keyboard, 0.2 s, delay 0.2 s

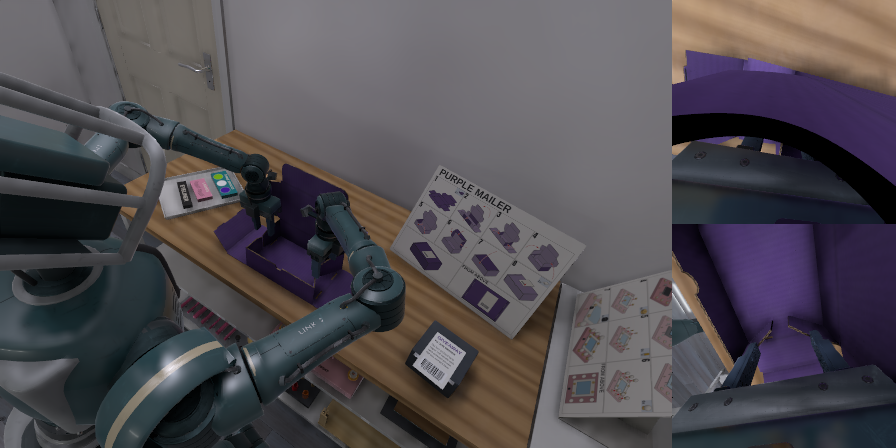R 47 740 634, 0 100 1, 55 -1 84, 70. L -133 747 762, 8 100 0, 85 -7 -52, 40. Base. Camera 821, 7 68 73, 99 -10 0

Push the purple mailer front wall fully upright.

L> a2 f8 w3 i11 l3 x14
